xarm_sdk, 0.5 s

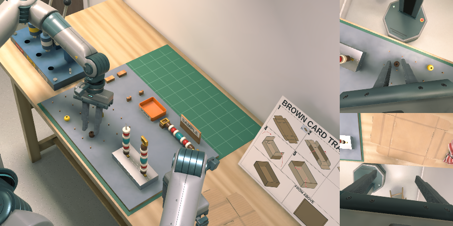R 463 -440 272, 0 0 -100, 0 -100 0, 128. L 485 145 57, -21 -14 -97, -57 82 0, 34. Base. Camera -8 -986 1480, 40 54 -74, 84 -54 5
right.set_servo_cartesian([462.7, -439.9, 272.3, -180.0, 0.1, 0.0])
right.set_gripper_position(850)
left.set_servo_cartesian([485.1, 145.3, 56.8, 179.9, -14.8, -145.2])
left.set_gripper_position(227)
base.move(0.0, 0.0, 0.0)

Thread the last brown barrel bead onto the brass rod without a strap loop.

right.set_servo_cartesian([463.2, -439.9, 272.2, -180.0, 0.1, 0.0])
left.set_servo_cartesian([486.2, 146.3, 31.2, 179.9, -15.1, -145.2])
base.move(0.1, -0.1, 0.0)
